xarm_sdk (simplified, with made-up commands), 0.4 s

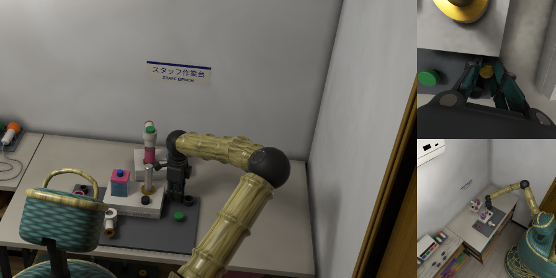R 783 -240 32, 1 0 -100, 97 -24 1, 27. Camera -860 -258 1481, 81 -4 -59, 0 -100 7
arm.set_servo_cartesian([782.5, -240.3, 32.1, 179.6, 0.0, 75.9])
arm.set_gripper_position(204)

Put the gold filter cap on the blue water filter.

arm.set_servo_cartesian([782.7, -240.8, 54.7, 179.7, 0.0, 75.9])
arm.set_gripper_position(129)
